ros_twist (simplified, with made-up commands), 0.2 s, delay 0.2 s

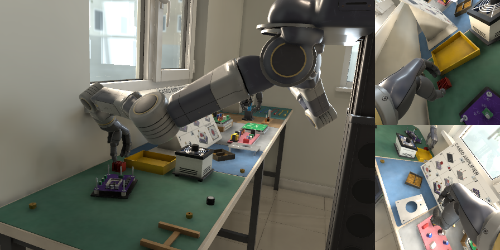R 293 -488 171, 6 4 -100, 78 62 7, 10, tips 18 29 107, 17 65 108, 6 44 74, -10 40 66, -21 39 59. L 604 37 54, 0 0 -100, -7 100 0, 41, tips 15 -19 124, 23 -75 125, 7 -75 125, -10 -40 66, -21 -39 59. Base. Camera 6 882 386, 38 -90 -21, -92 -40 5

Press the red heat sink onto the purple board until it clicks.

right_twist: {linear: {x: 0.000, y: 0.000, z: 0.000}, angular: {x: 0.00, y: 0.00, z: 0.00}}
right_gripper: {position: 0.010}
right_thumb: {thumb_x: 0.000, thumb_y: 0.000, thumb_z: 0.000}
right_index: {index_x: 0.000, index_y: 0.000, index_z: 0.000}
right_middle: {middle_x: 0.000, middle_y: 0.000, middle_z: 0.000}
right_ring: {ring_x: 0.000, ring_y: 0.000, ring_z: 0.000}
right_little: {little_x: 0.000, little_y: 0.000, little_z: 0.000}
left_twist: {linear: {x: 0.002, y: -0.001, z: 0.001}, angular: {x: 0.00, y: 0.01, z: -0.05}}
left_gripper: {position: 0.042}
left_thumb: {thumb_x: 0.000, thumb_y: 0.000, thumb_z: 0.000}
left_index: {index_x: 0.000, index_y: 0.000, index_z: 0.000}
left_middle: {middle_x: 0.000, middle_y: 0.000, middle_z: 0.000}
left_ring: {ring_x: 0.000, ring_y: 0.000, ring_z: 0.000}
left_little: {little_x: 0.000, little_y: 0.000, little_z: 0.000}
cmd_vel: {linear: {x: 0.000, y: 0.000}, angular: {z: 0.00}}
